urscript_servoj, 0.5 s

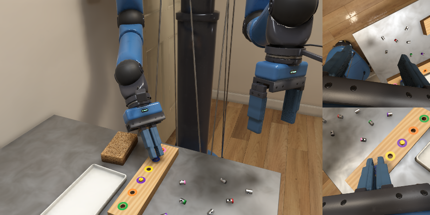R joints -18 -4 87 23 -44 147, 504 -13 44, 53 45 -72, 65 -76 0, 9. L joints 4 7 109 1 -106 -139, 500 241 171, 17 0 -99, 69 -71 12, 94. Torso joints 780. Camera 995 141 464, -84 -23 -49, -25 97 -3
servoj([-0.3189, -0.0697, 1.5219, 0.3960, -0.7619, 2.5624]) # right
rq_move(232) # right
servoj([0.0671, 0.1206, 1.8943, 0.0116, -1.8433, -2.4276]) # left
rq_move(0) # left
set_torso([0.780])

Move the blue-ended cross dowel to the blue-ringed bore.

servoj([-0.3187, -0.0664, 1.5064, 0.4013, -0.7499, 2.5554]) # right
rq_move(186) # right
